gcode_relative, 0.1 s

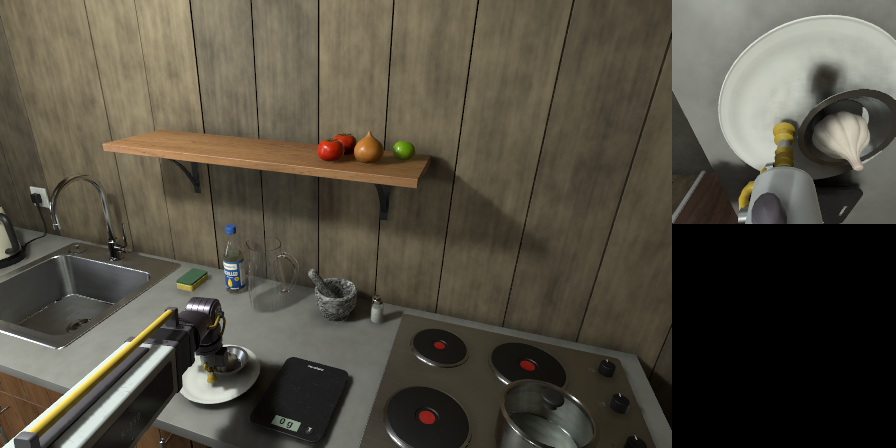R 339 438 17, 0 0 -100, 52 86 0, 0. Camera 265 -372 761, 41 82 -40, 90 -44 2

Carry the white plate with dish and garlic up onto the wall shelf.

G91 G1 X2.5 Y1.8 Z-4.1
